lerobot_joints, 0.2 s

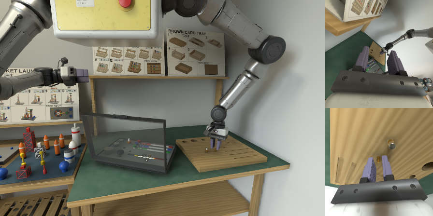R joints 44 64 -117 98 36 -32 -79, 228 -417 57, 0 0 -100, 50 86 0, 18. L joints -37 18 23 131 114 -66 -50, 255 250 391, 47 -88 0, -76 -41 50, 47. Torso joints 767. Base. Camera -562 -199 422, 97 7 -22, 7 -100 2
{"right_j1.pos": 43.7, "right_j2.pos": 63.8, "right_j3.pos": -117.4, "right_j4.pos": 97.8, "right_j5.pos": 35.8, "right_j6.pos": -32.5, "right_j7.pos": -78.6, "right_grip.pos": 20, "left_j1.pos": -37.3, "left_j2.pos": 18.2, "left_j3.pos": 23.2, "left_j4.pos": 131.3, "left_j5.pos": 114.4, "left_j6.pos": -66.5, "left_j7.pos": -50.3, "left_grip.pos": 50, "t1.pos": 766.9, "forward.pos": 0.0, "left.pos": 0.0, "turn_left.pos": 0.0}

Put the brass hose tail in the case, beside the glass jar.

{"right_j1.pos": 43.1, "right_j2.pos": 63.1, "right_j3.pos": -117.3, "right_j4.pos": 96.5, "right_j5.pos": 35.7, "right_j6.pos": -31.8, "right_j7.pos": -78.4, "right_grip.pos": 20, "left_j1.pos": -37.3, "left_j2.pos": 18.2, "left_j3.pos": 23.2, "left_j4.pos": 131.3, "left_j5.pos": 114.4, "left_j6.pos": -66.5, "left_j7.pos": -50.4, "left_grip.pos": 50, "t1.pos": 767.0, "forward.pos": 0.1, "left.pos": 0.0, "turn_left.pos": 0.0}
